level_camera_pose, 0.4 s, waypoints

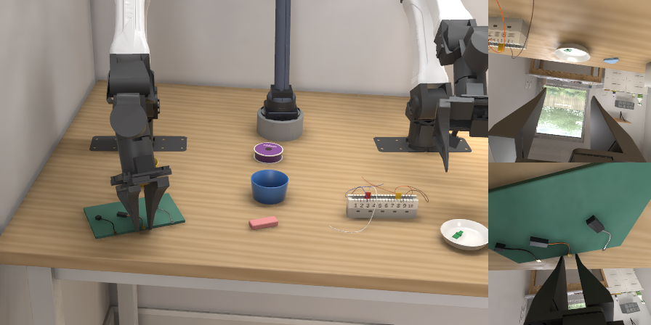R -154 760 1186, 20 85 -48, 93 0 38, 20. L 412 667 1252, -10 48 -87, 99 -5 -15, 75. Camera 775, 1 47 88, 100 -3 0
R461690547520585452593500538020 L603667563490548413599495485075

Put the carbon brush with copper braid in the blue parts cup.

R462690547520585451593500538000
